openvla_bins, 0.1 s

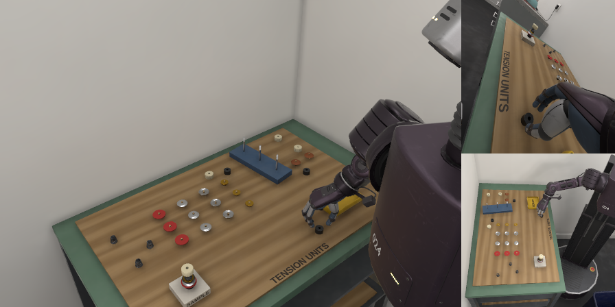R 233 178 1103, 2 81 58, -100 0 3, 30, tips 12 18 104, 20 60 105, 5 61 105, -8 34 55, -18 33 50. Base. Camera 837, -2 -81 -58

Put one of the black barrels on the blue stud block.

128 129 129 128 128 128 96 128 128 128 128 128 128 128 128 128 128 128 128 128 128 128 128 128 128
